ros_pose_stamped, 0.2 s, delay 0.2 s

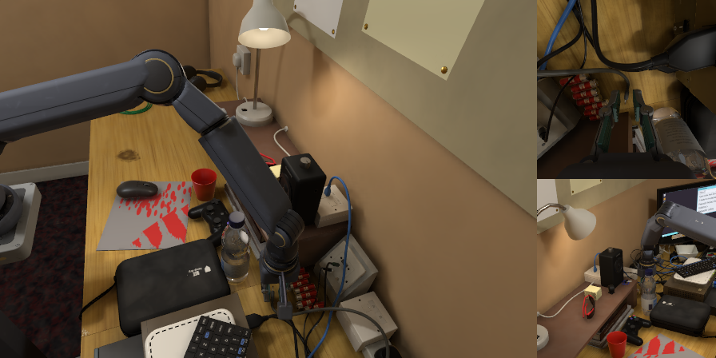R 586 -167 42, 3 3 -100, -97 24 -3, 21. Camera 396 -472 678, 32 68 -66, 93 -36 9
pose: {position: {x: 0.5858, y: -0.1672, z: 0.0420}, orientation: {x: -0.615, y: 0.788, z: 0.001, w: 0.023}}
gripper: {position: 0.0208}

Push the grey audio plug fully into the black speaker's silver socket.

pose: {position: {x: 0.5863, y: -0.1628, z: 0.0151}, orientation: {x: -0.620, y: 0.784, z: 0.001, w: 0.023}}
